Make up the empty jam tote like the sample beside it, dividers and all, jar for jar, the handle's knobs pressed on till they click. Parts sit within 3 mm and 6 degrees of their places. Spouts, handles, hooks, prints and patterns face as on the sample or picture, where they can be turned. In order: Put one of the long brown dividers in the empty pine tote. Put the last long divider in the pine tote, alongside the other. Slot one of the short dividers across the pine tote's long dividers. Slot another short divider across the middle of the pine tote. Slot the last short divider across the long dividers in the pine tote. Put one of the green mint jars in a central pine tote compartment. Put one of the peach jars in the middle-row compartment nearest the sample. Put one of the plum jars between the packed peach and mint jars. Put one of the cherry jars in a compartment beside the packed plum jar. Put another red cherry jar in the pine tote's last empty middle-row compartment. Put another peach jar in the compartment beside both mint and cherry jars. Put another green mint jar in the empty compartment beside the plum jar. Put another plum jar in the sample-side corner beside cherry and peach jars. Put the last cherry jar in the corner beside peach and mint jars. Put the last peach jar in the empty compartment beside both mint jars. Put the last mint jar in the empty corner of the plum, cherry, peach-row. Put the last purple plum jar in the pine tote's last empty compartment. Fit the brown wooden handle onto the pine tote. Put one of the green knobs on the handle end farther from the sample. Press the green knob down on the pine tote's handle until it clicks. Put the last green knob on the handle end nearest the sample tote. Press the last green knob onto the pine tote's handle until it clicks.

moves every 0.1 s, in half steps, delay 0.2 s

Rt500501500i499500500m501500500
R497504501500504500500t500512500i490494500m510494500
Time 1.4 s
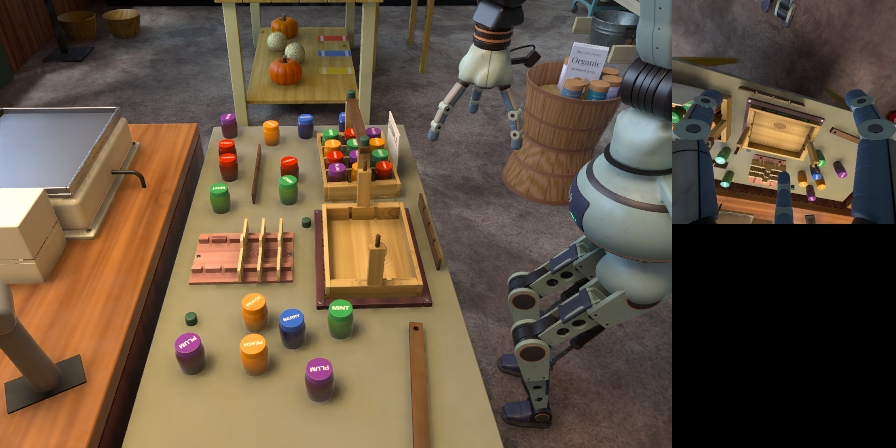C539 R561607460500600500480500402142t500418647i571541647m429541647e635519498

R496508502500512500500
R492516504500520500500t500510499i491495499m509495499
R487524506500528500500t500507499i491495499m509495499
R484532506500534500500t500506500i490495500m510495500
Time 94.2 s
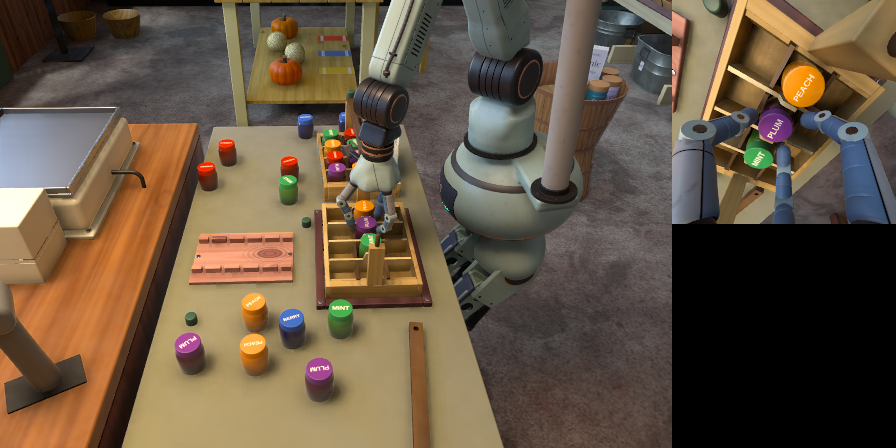C539 R517656456499600498600501504052t500458646i526515647m474515646e552524497

R457418525501522498500
R439434534501524498500
R424448543501526498500
R415466549503526499500
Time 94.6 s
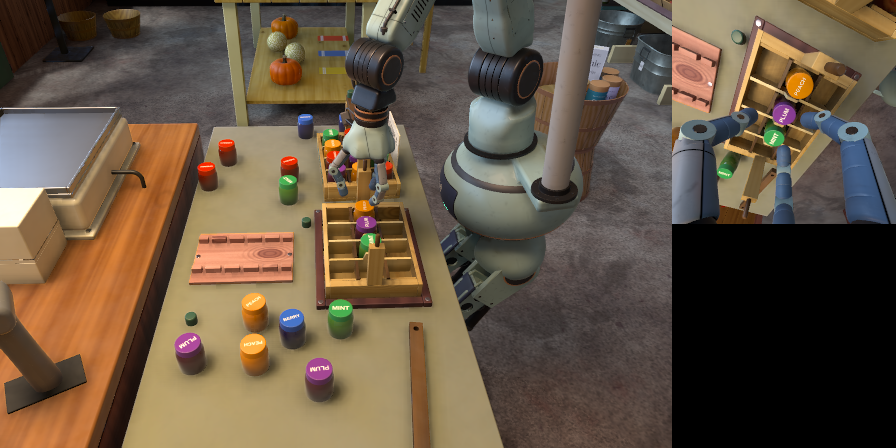C539 R512639459499600498600501492052t500458646i526515647m474515646e560519506

R412480550502524501500
R411490551502524501500
R411496551502526501500
R411500551500526500500
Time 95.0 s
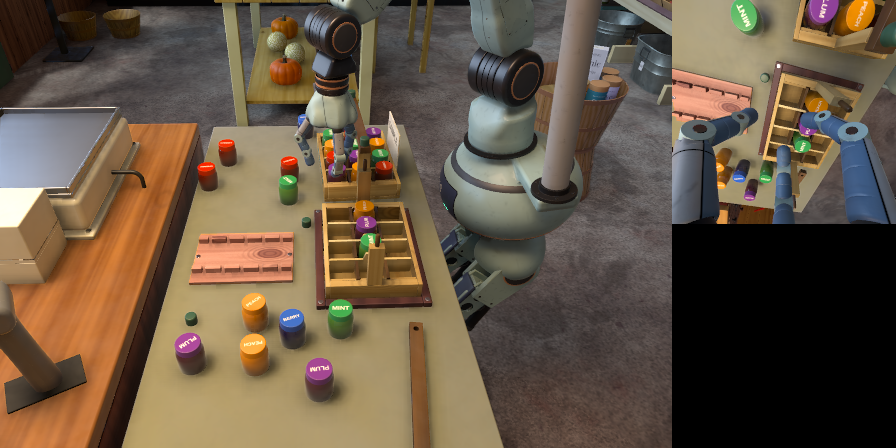C539 R494631470500600498596500473052t500458646i526515647m474515646e556520508

R409502550500524500500
R408502552502524501500
R411500551502526501500
R411500551502526501500
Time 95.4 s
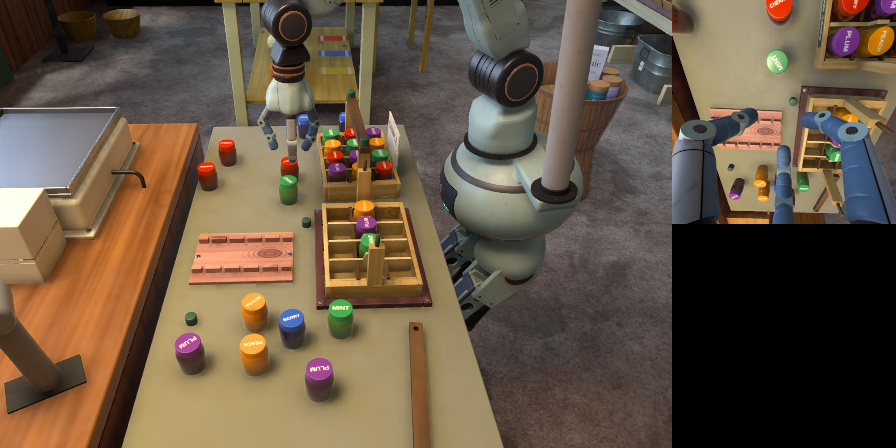C539 R474630481500600498589499455052t500458646i526515647m474515646e545525509

R409502550502526501500
R409504550502524501500
R411510551502524501500
R412520550502524501500
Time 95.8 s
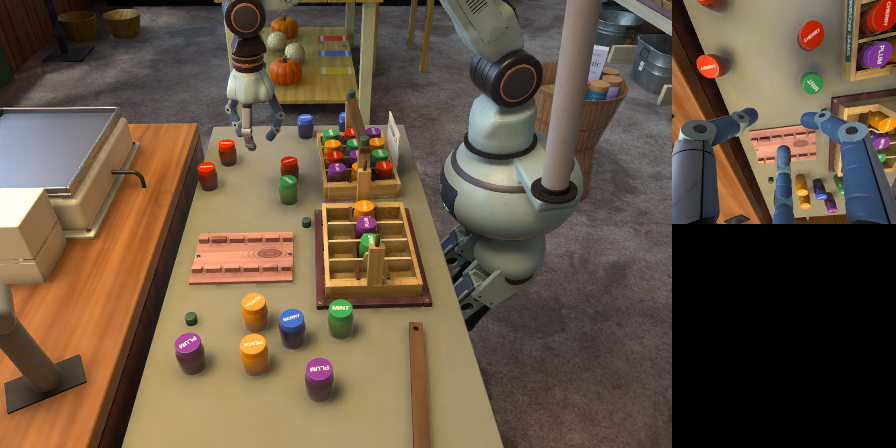C539 R454630492500600499579499439052t500458646i526515647m474515646e532533510

R415530549501526503500
R422546545501526503500
R434562538500524500500
R452574526500524500500
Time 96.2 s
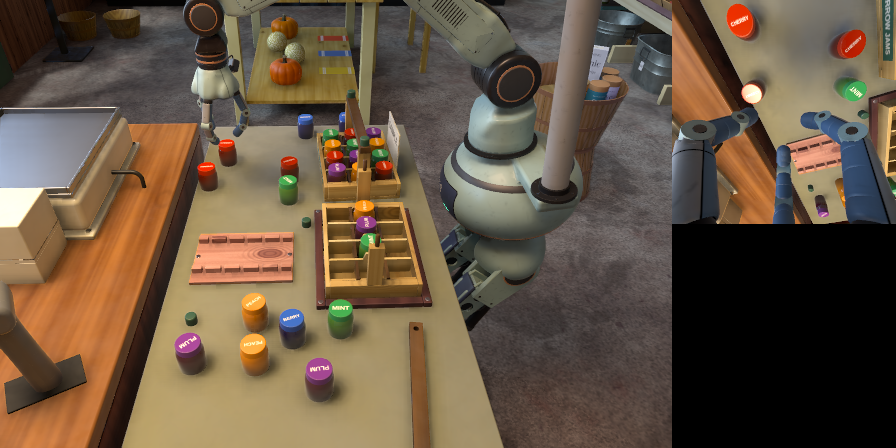C539 R435634503500600500566500425052t500458646i526515647m474515646e518547513

R470574516501524503500
R487556506501520503500
R497538501502514501500
R498516499
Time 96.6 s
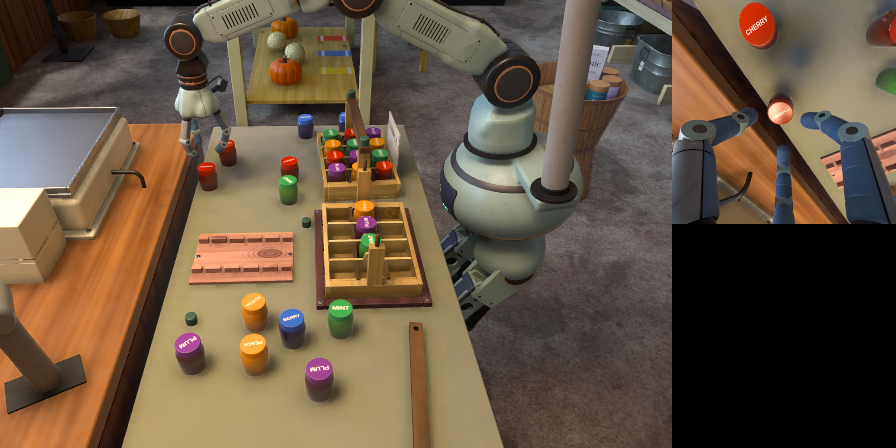C539 R424649510500600500551500414052t500458646i526515647m474515646e507562515

R500506500500502500500
hold
hold
R500510500t500505500i503502500m497502500
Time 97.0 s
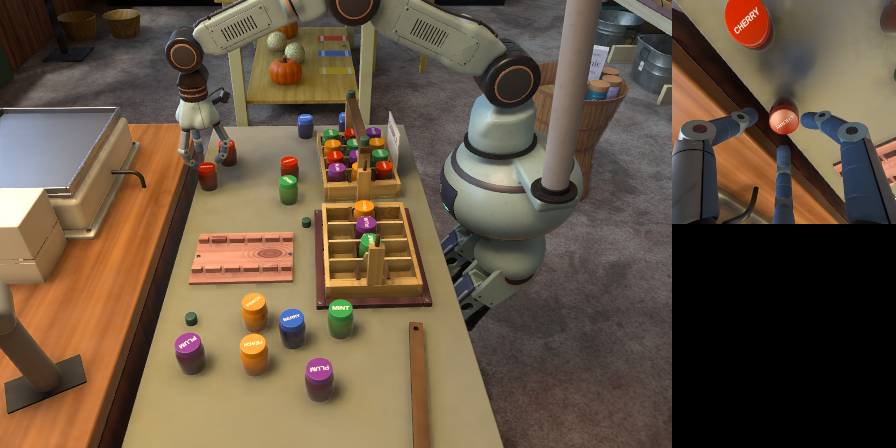C539 R423654510500600500545500411052t500458646i526515647m474515646e506565515

R500524500
R500532500
R500530500i501500500
R500524500500502500500t500503499i495497498m505497498
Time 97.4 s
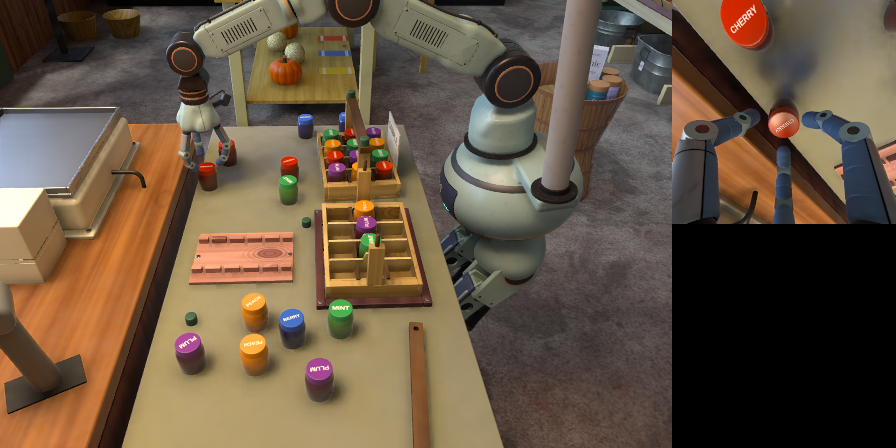C539 R423657510500600500545500411053t500462646i528516647m472516646e505566515

R498516499t500503500i501500500m500501500
Rt500505499i494496498m507496498
Rt500501501i503501501m497502501
hold
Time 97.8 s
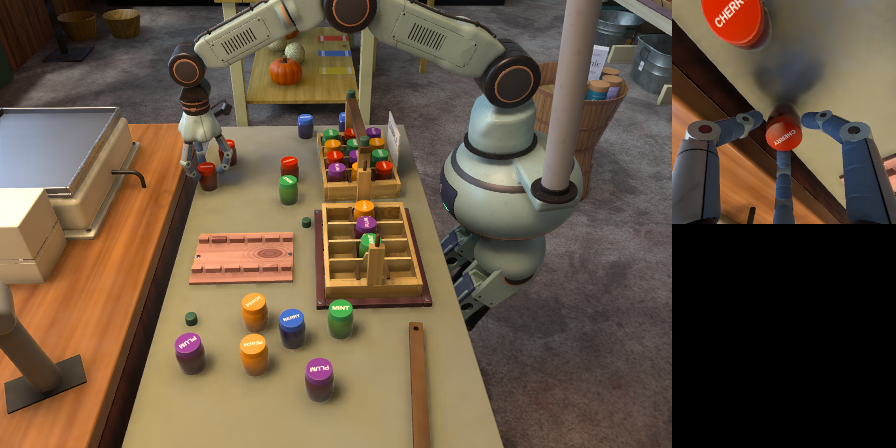C539 R423662510500600500544500410048t500465646i527516646m473515646e504568515

hold
Rt500505500i496498500m503498500
Rm504498500
Rt500505500m504498500
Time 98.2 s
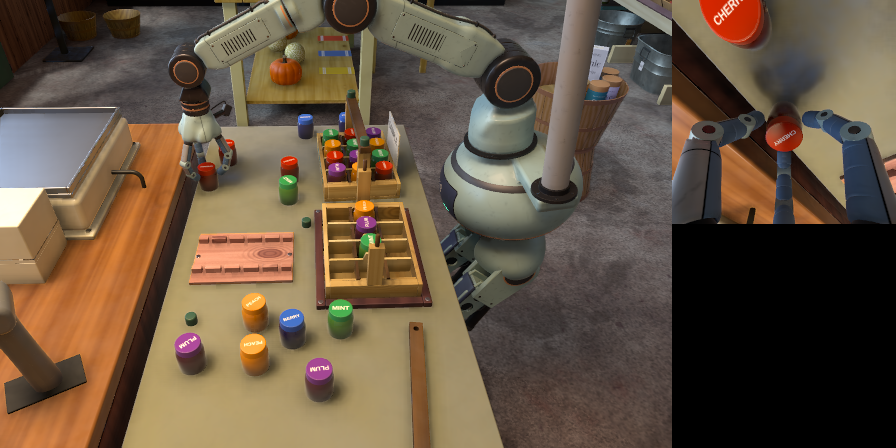C539 R423662510500600500544500410051t500466647i529516647m471517646e504568515

Rt500505500i496498500m504498500
Rt500505500i496498500m504498500
Rt500505500i499500500m504498500
Rt500503499i496497498m503498499
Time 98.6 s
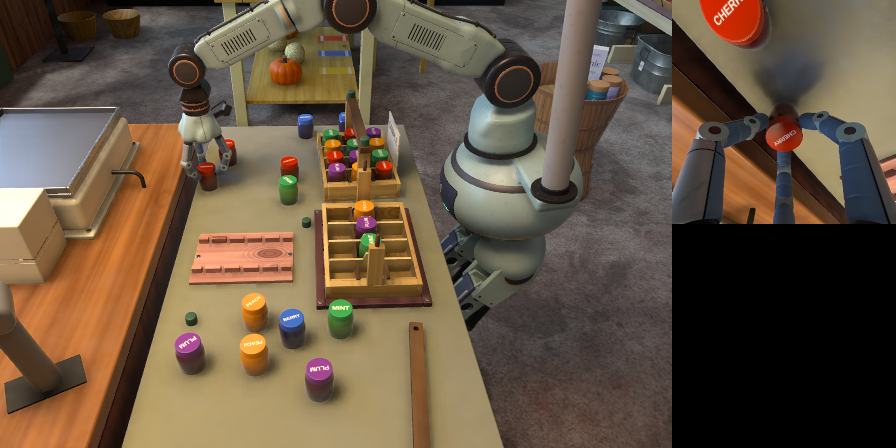C539 R423662510500600500544500410040t500472647i524514647m475514646e504568515

Rt500510496i486491494m513492495
Rt500514494i481488491m517489492
hold
R500498500i483490492m516491492
R500486500500506500500
R503468499500514500500
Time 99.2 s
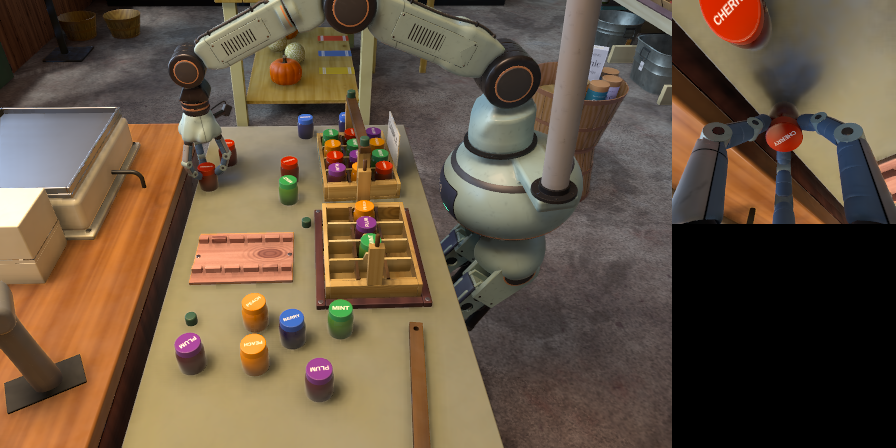C539 R423662510500600500544500410035t500475647i522513646m478513646e504568515

R507444497500522500500
R513422494500528500500t500514494i482489491m517491492
R526408486500532500500t500516493i480488489m520489490
R543408478500534500500t500518491i477486487m522488488
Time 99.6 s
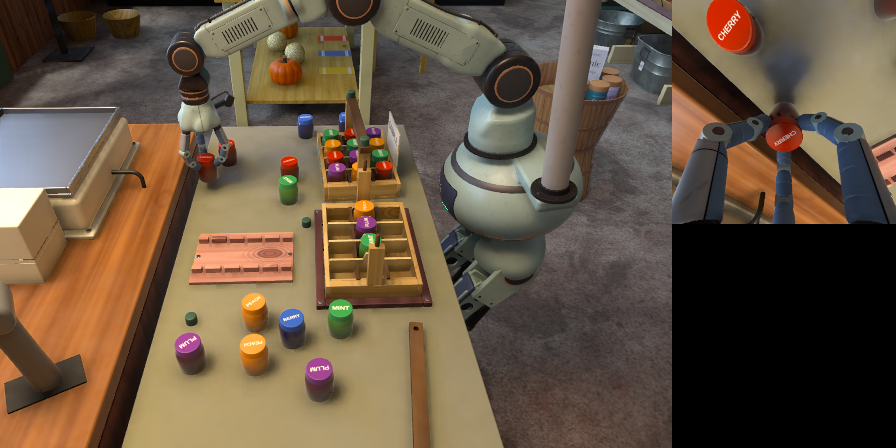C539 R424653509500600500533500405035t500475647i522513646m478513646e506565515

R563422470500532500500t500519491m523487487
R579436461500532500500i476486487
R587456455498532499500
R594472452499532497500
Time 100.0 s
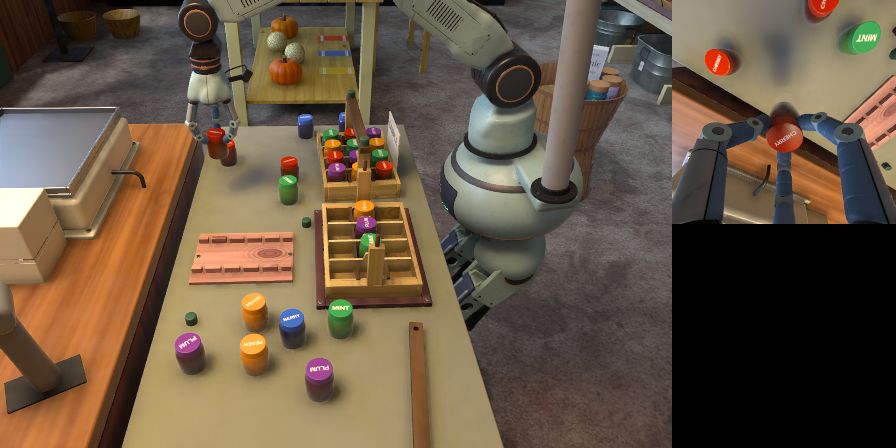C539 R435635504499600500508500400034t500476646i522513646m478513646e516549513

R597486451499532497500
R598494450501532498500
R598500450499532497500
R599500448498534499500
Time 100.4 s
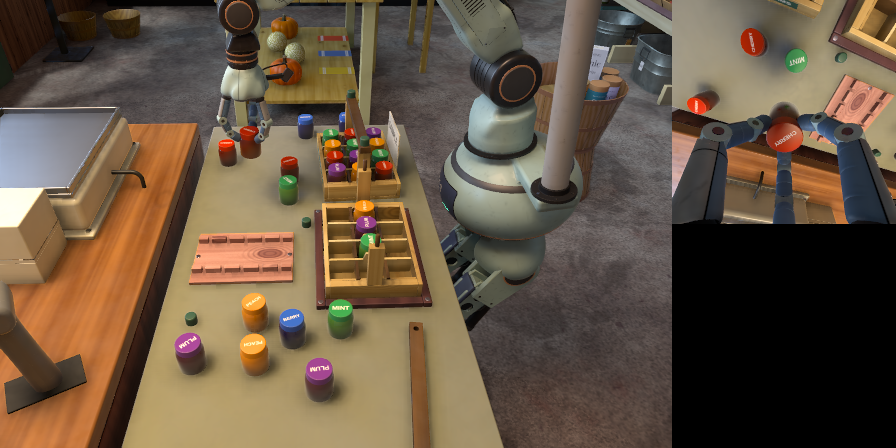C539 R456630493499600500483500401034t500476646i522513646m478513646e532533511

R598500450498534499500
R598498450499532497500
R598498450499532497500
R598500450498532499500
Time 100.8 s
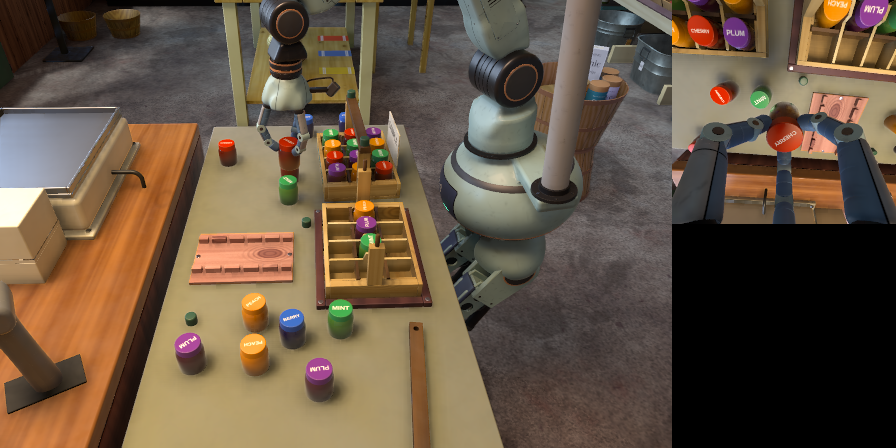C539 R478630482499600500459500409034t500476646i522513646m478513646e546524509

R600500451498532499500
R598502450499534497500
R596508449499534497500
R596514449499532497500
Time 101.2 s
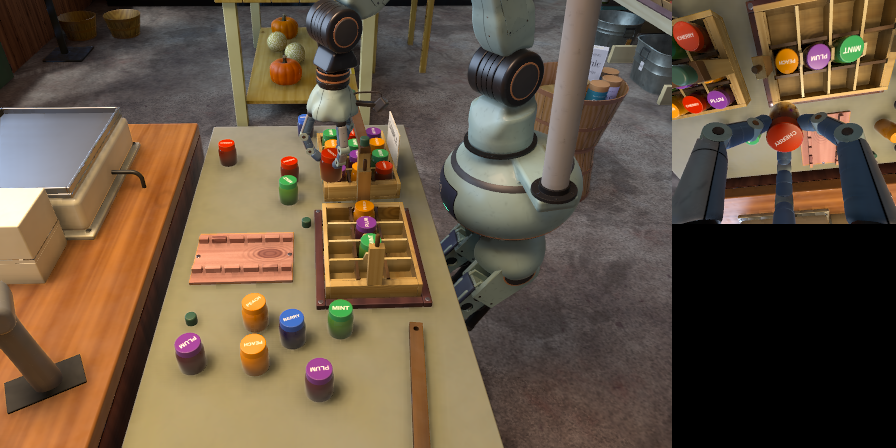C539 R499630472499600500438500422034t500476646i522513646m478513646e559518510

R591528453498532499500
R585542455498532499500
R566556465498532499500
R545564475499532497500
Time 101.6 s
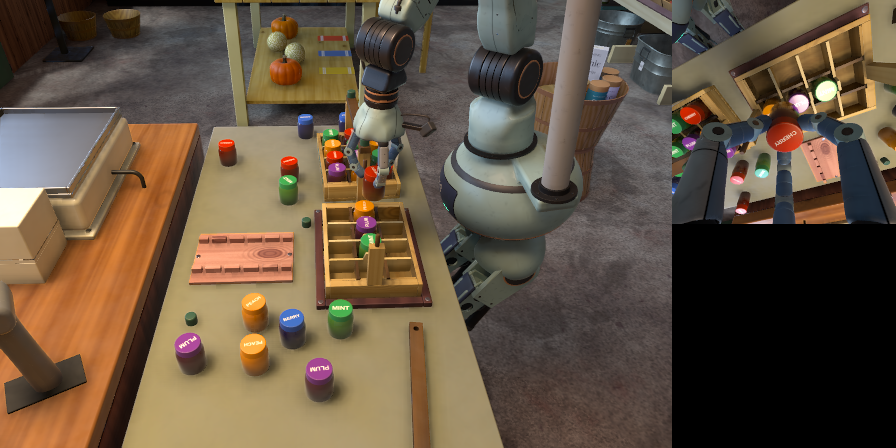C539 R520635461499600500420500440034t500476646i522513646m478513646e566516510

R524556485499526497500
R509538494498518499500
R503518499
R499504502500502500500
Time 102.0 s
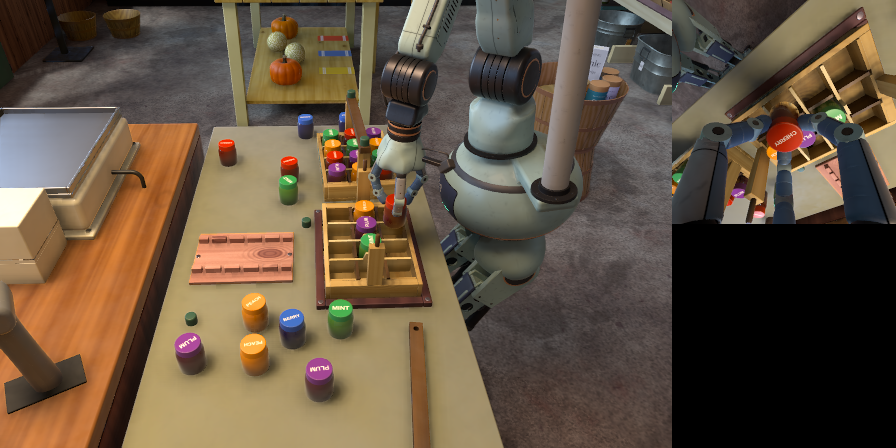C539 R529647456500600500409500458034t500476646i522513646m478513646e562518503

R499500502
hold
hold
R500502500
R500506500499500502500t500518492i477485487m523488487
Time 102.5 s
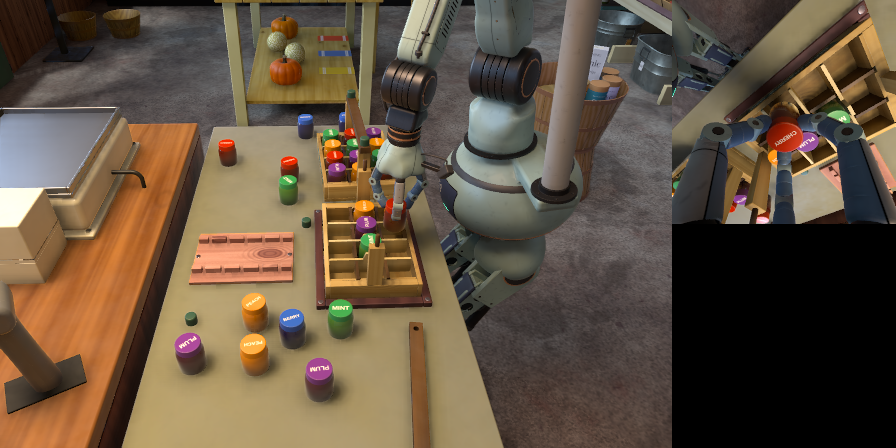C539 R529649457500600500408500460034t500476646i522513646m478513646e561519502

R500508500
R502510501
R502514501
R500518500
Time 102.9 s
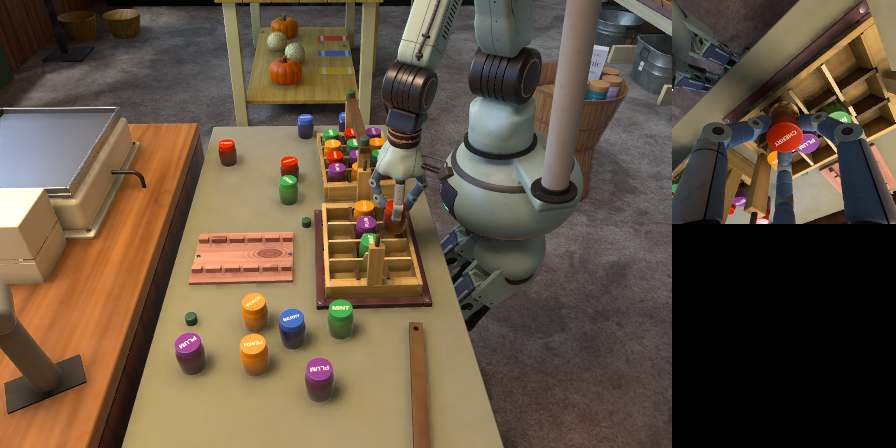C539 R529650456499600500408499460034t500476646i522513646m479513646e560519501

R498522499
R500526500
R500528500
R500524500
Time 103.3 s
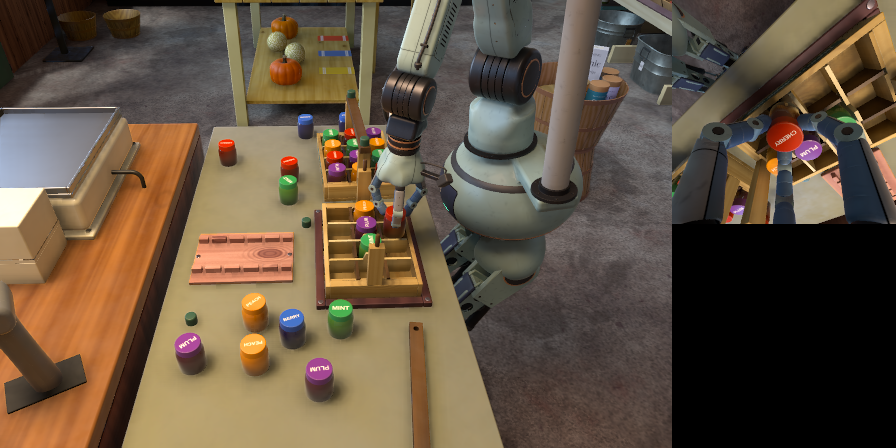C539 R529654457499600500408499460034t500476646i523512646m479513646e558521499

R500516500
R500508500
hold
hold
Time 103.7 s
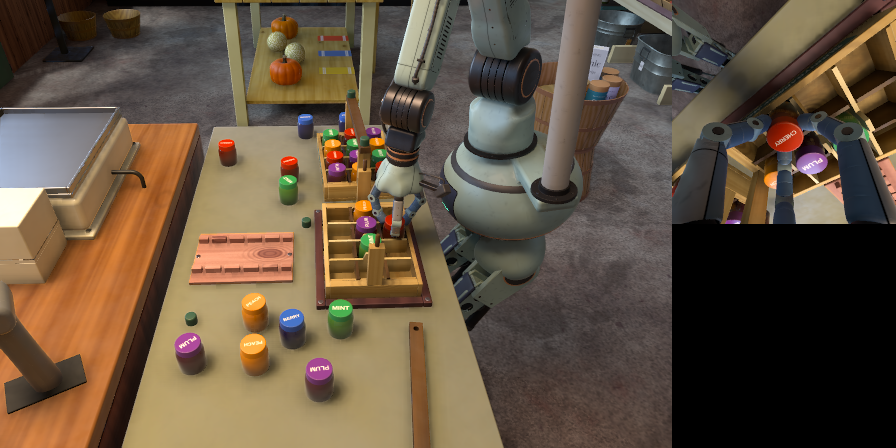C539 R529659457500600500408499460034t500476646i523512646m479513646e555523495

hold
R500500500t500509497i487493495m512493495
Rt500501500i499500500m501500500
Rt500498500i502501500m498501500
Rt500496500i503502500m497502500
Rt500494500i505502500m495503500
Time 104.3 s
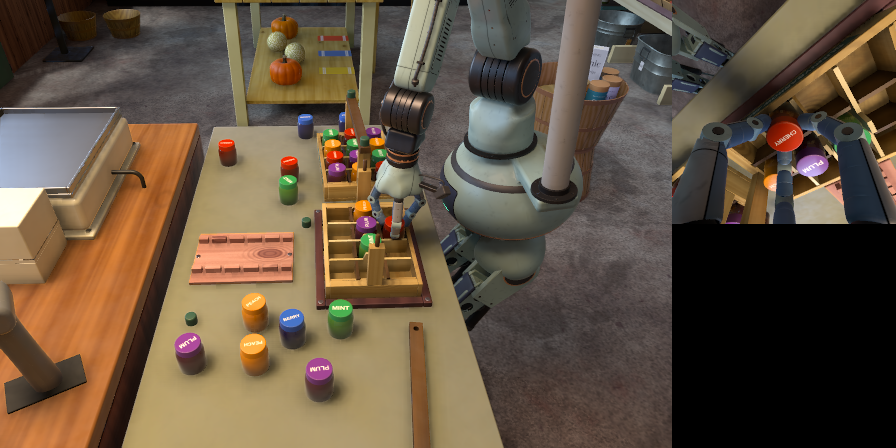C539 R529660457499600500408499460036t500475647i523513647m478514646e555523495

Rt500494500i504502500m495502500
Rm497501500
hold
R500494500
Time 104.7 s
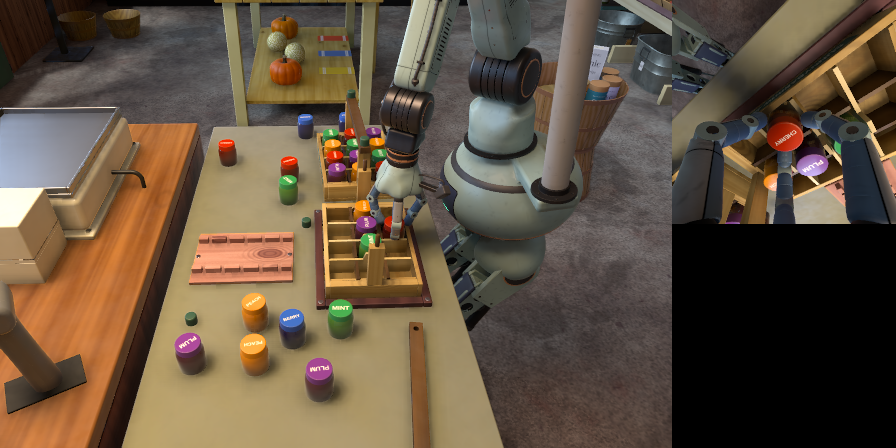C539 R529660457499600500408499460047t500469647i528515647m473516646e555523495

R500480500
R499458502500496500500
R499436502500492500500
R494418506500488500500m499500500
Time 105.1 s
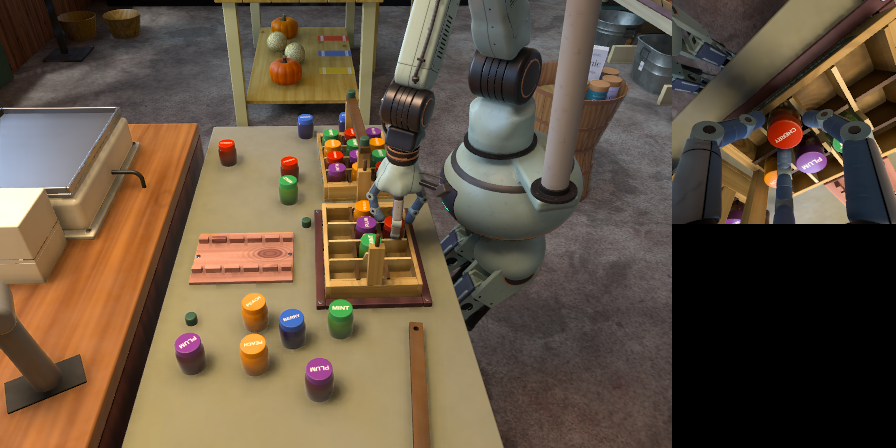C539 R529658456499600500408499460050t500467647i529516647m472516646e556522496

R483408515500482500500
R466414530501478498500
R446428541501476498500
R431446553502478501500
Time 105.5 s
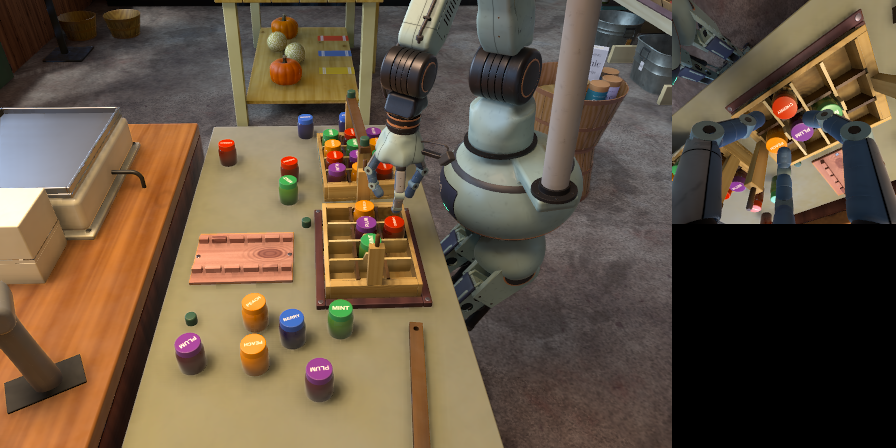C539 R527641458499600499413499451050t500467647i529516647m472516646e565517507

R424462560502478501500
R422478564503476499500
R418490566502476501500
R417496567502478501500
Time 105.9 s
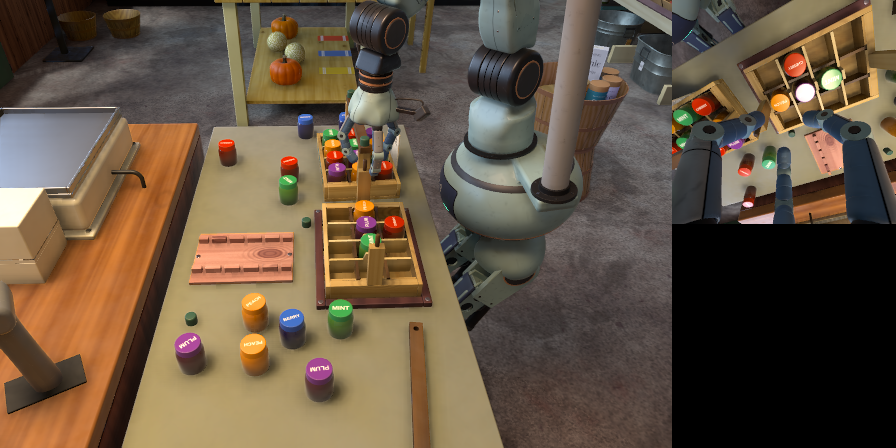C539 R513628469500600499422499437050t500467647i529516647m471516646e569515514

R418500566502478501500
R418502566502478501500
R417502567502476501500
R418502566502476501500
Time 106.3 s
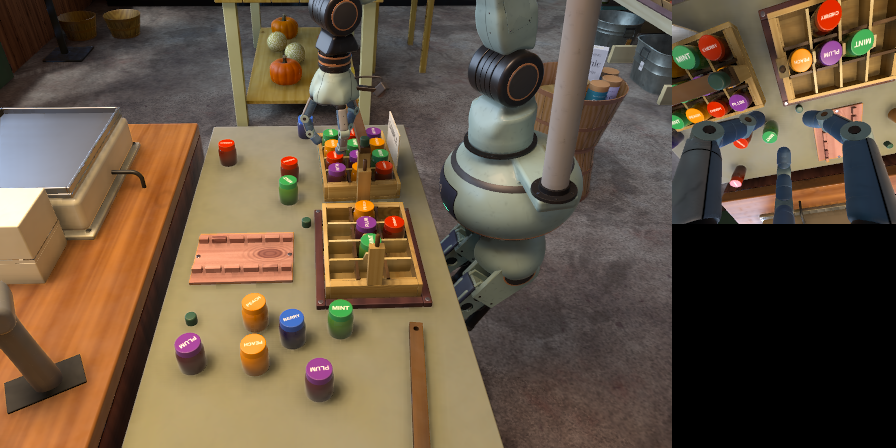C539 R496626483500600499435499424050t500467647i529516647m471517646e562517514

R415504566502478501500
R418504566502478501500
R418502566503476502500
R418502566503476502500
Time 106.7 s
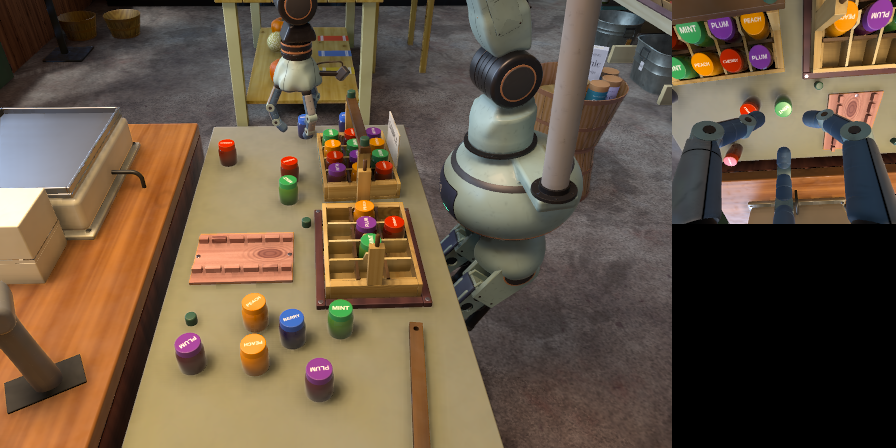C539 R478626498501600499449500414050t500467647i529516647m471516646e551521515

R418502566501478503500
R417504567499478502500
R418510566502478501500
R419522564502476501500
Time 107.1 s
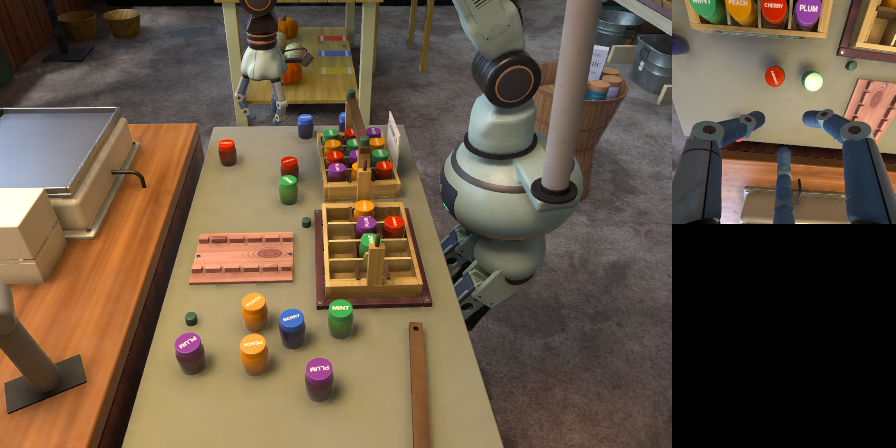C539 R459626513500600500465500406050t500467647i529516647m471517646e539528518

R424534560502476501500
R430550555502478501500
R439566548501478503500
R454578537501478503500
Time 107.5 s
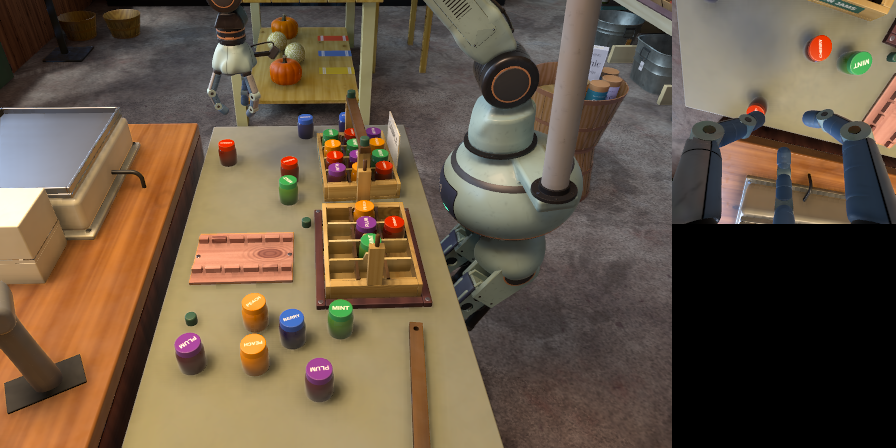C539 R442631527501600500482500402050t500467647i529516647m471516646e524540523

R471582522502478501500
R484572509502480501500
R493548503501484503500
R500526500499490502500
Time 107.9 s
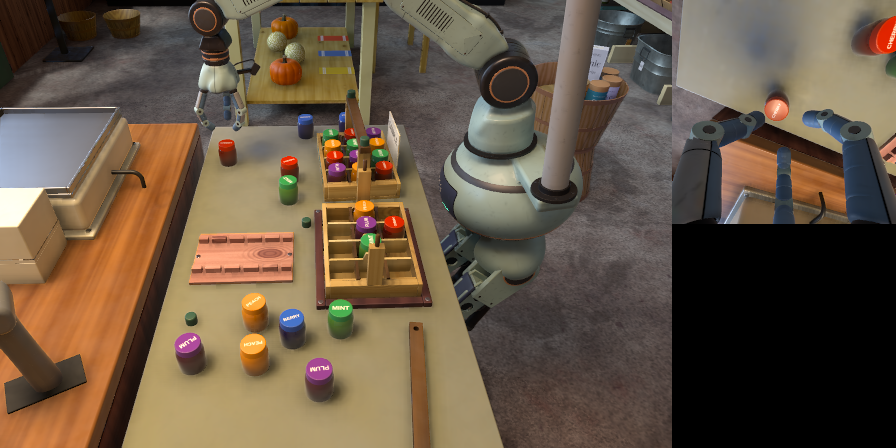C539 R432647535501600500499500400050t500467647i529516647m471516646e512554527

R501510498
hold
hold
R500510500t500492500i507504500m493504500
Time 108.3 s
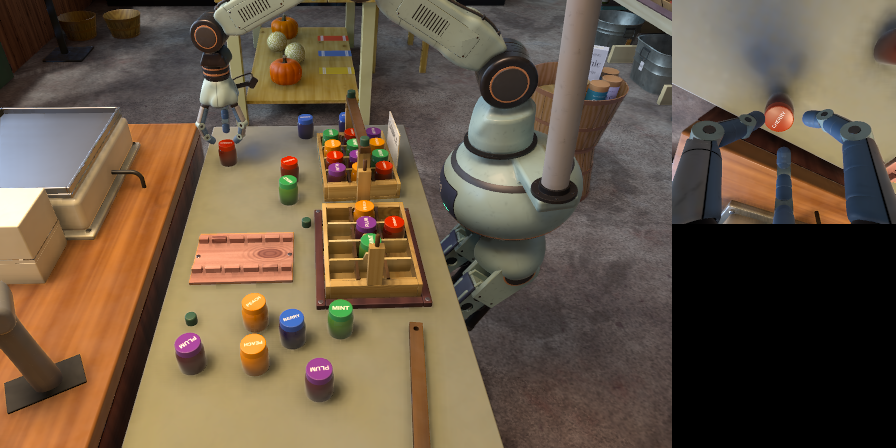C539 R431654535500600500507500400050t500467647i529516647m471516646e510557527

R502520501
R502528501
R500530500
R500526500
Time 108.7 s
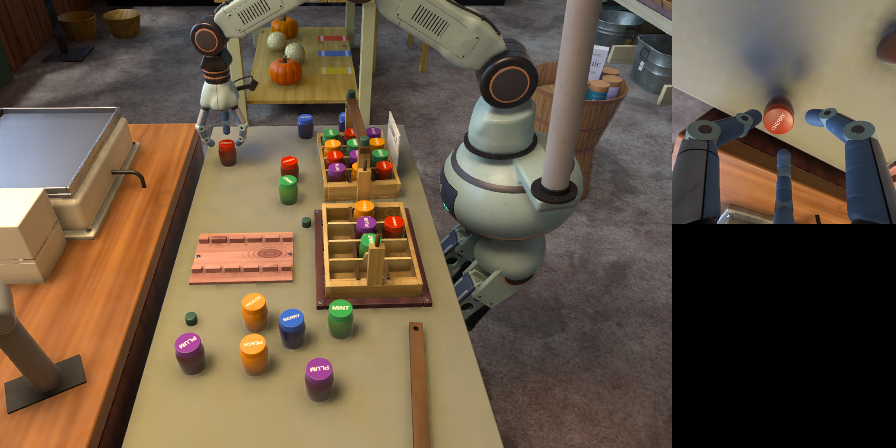C539 R431656535500600500507500400061t500461647i533519647m467519646e510558527

R500518500
R500510500502498501500
hold
R498500499500500500500
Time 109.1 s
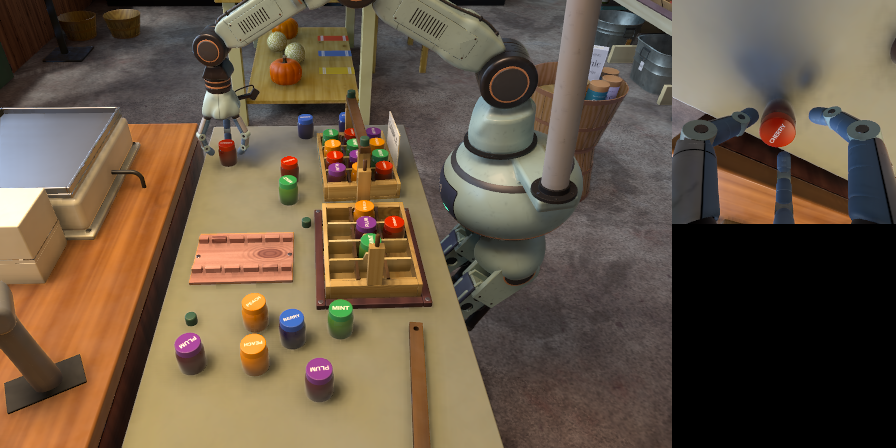C539 R431662535500600500507500400066t500459647i536520647m464520646e509560527

hold
hold
Rt500505500i493496500m506496501
Ri496498502m504498502
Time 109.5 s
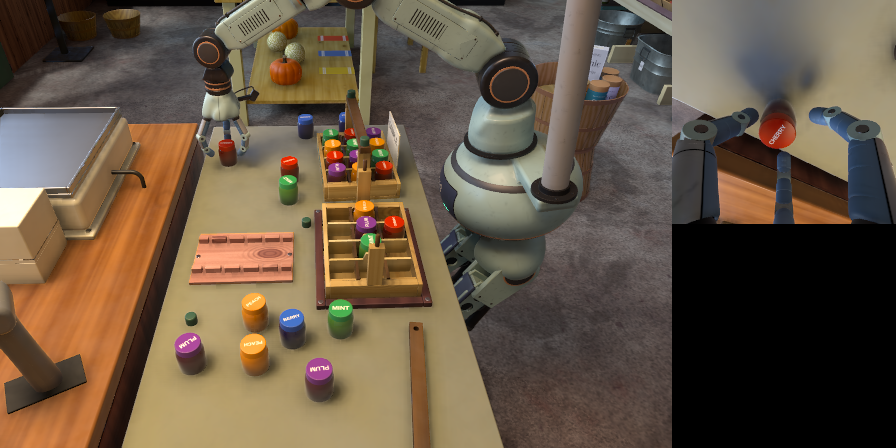C539 R431662535500600500508500400066t500459647i536520647m464520646e508560527

Ri496498502m504498502
Ri495498501m505497501
Ri493497500m506497500
Ri493496500m506496500
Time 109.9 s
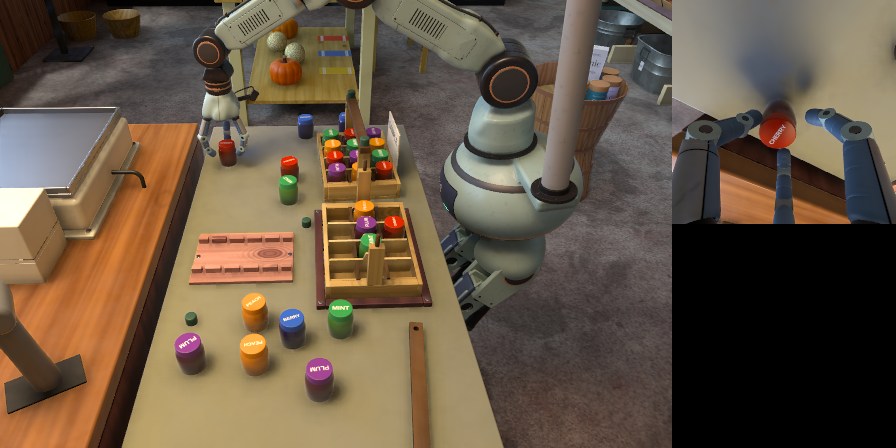C539 R431662535500600500508500400057t500464647i531518649m469518648e508560527

Ri493496499m507496500
Ri493496499m507496499
Ri493496499m507496499
Ri493496499m507496499
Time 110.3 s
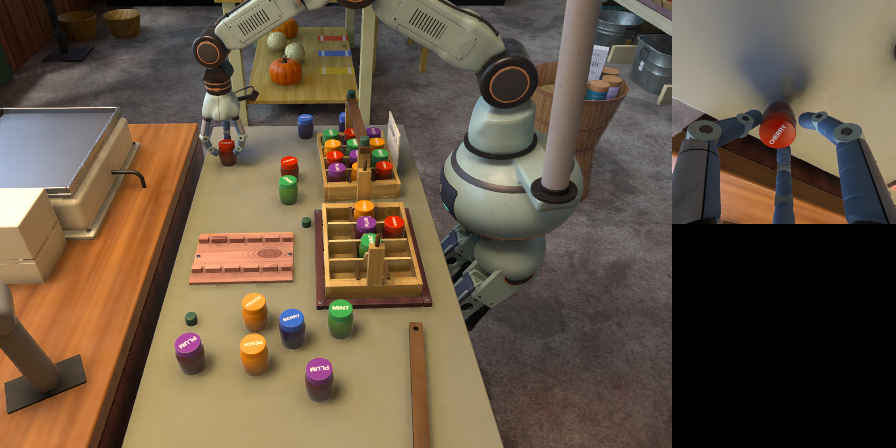C539 R431662535500600500508500400045t500464647i523514648m476514648e508560527

Ri495497499m506497499
Ri493496498m506497499
R502496501t500501500i491495497m508496497
R502486501500494500500t500502500i490495496m509495496
R501470498500488500500t500504499i490495495m510496495
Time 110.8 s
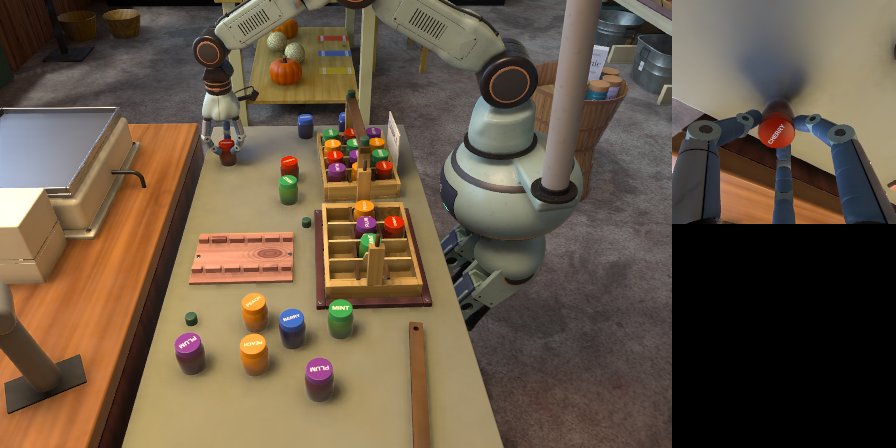C539 R431662535500600500508500400036t500463647i518510648m482510648e508560527

R506446492500480500500t500506499m511497496
R514428483500472500500t500508498i490497495m512498495
R529422467500470500500
R541428448500470500500
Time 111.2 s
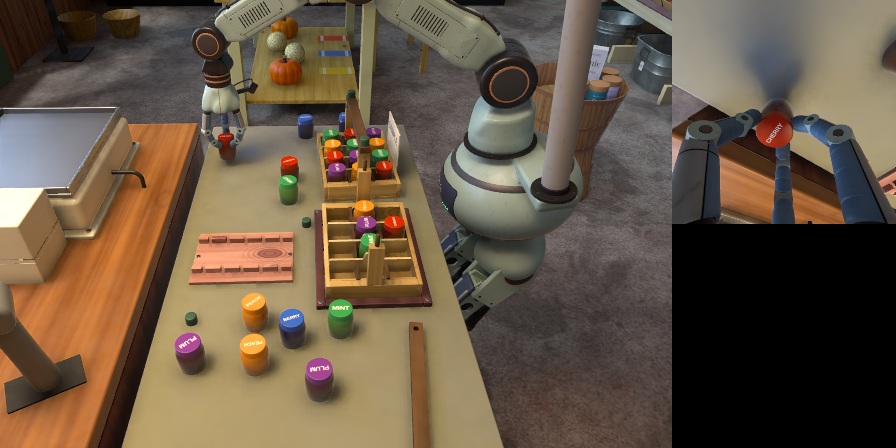C539 R431655535500600500517500401034t500462647i517508647m483509647e511557527

R554444433501470498500
R562462424501470498500
R566476419498470499500
R566486419498472499500
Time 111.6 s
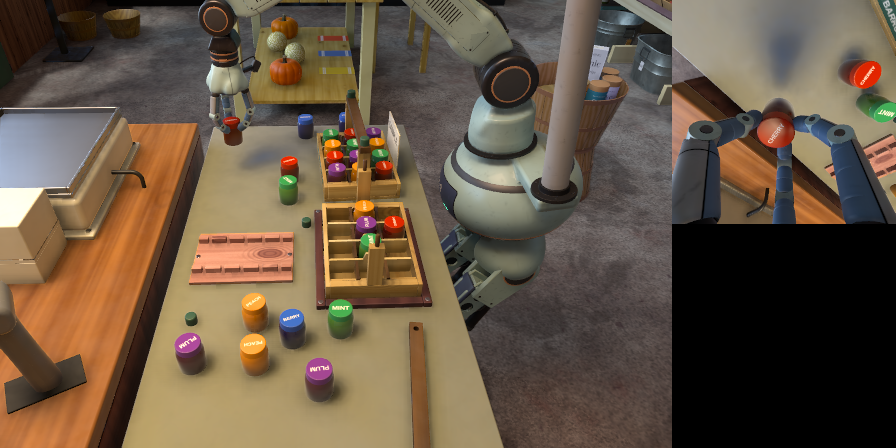C539 R440641524499600500539500408034t500464647i517510647m484510647e520543522

R566494419498472499500
R567498417498470499500
R567500417499470497500
R567500417501470498500
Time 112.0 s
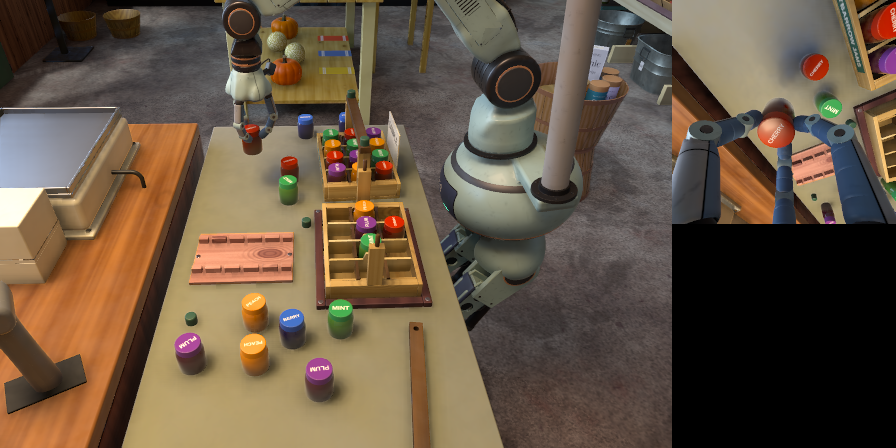C539 R455637506499600500558500419034t500464647i517510647m484510647e531533515

R567500417500470500500
R567498417498470499500
R566498419498470499500
R567500417498470499500
